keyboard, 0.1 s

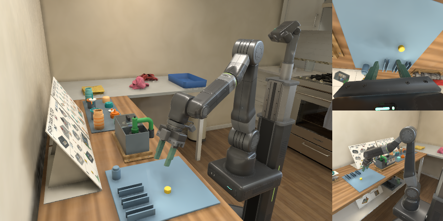R -2 466 758, -33 91 -26, 63 0 -78, 50. Base. Camera 573, 1 34 94, 100 -3 0

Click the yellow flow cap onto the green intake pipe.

> d7 f12 s14 q1
